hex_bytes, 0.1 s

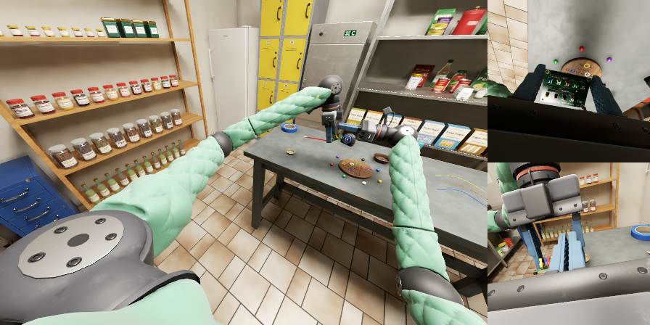R 425 300 669, -85 2 52, 52 -3 85, 3. L 391 346 659, 26 96 -14, 54 -3 84, 69. Camera 1322, 0 60 80, 100 1 0

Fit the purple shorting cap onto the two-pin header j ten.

7FB802801800800800FEE7FF8017F9800800800770
